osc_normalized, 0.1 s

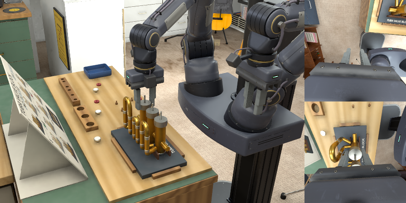R 422 61 1008, 0 0 -100, -100 -3 0, 39. L 267 378 1124, -1 0 -100, 0 -100 0, 29. Base. Camera 856 995 1583, -39 -79 -48, -90 44 1

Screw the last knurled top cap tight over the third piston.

[0.000, 0.000, 0.000, 0.000, 0.000, 0.000, 0.02, 0.000, 0.000, 0.000, 0.000, 0.000, 0.000, 0.47, 0.000, 0.000, 0.000]
